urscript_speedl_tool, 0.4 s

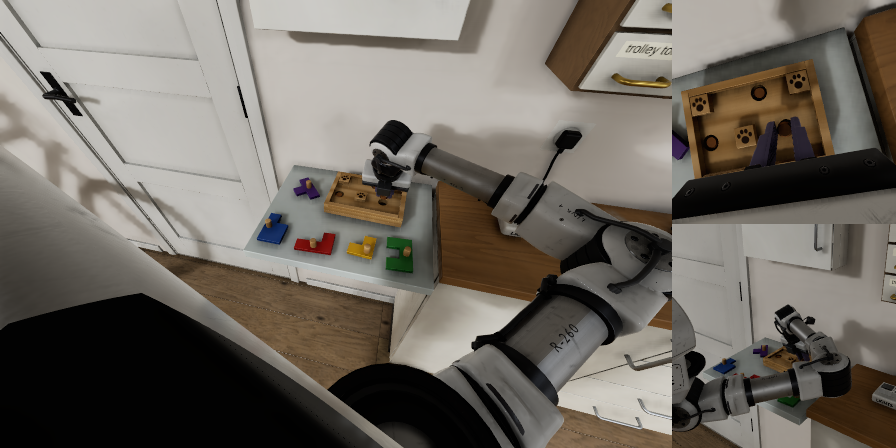R 133 459 525, 12 91 41, 96 -1 -27, 20. Camera 521, 0 75 67, 100 0 0

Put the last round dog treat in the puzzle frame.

speedl(in_tool([-0.013, 0.001, 0.030, 0.00, 0.00, 0.00]), a=5)
rq_move(216)
